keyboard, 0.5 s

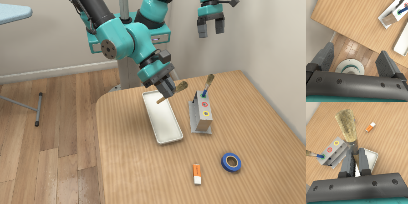R 71 410 369, 60 59 -54, -69 3 -73, 12. L 269 402 707, 23 84 -49, -83 -9 -55, 94. Camera 1390, 4 78 62, 100 -5 0

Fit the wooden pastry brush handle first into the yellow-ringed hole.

R> d70 r9 w5 k10 q11 l13 x12
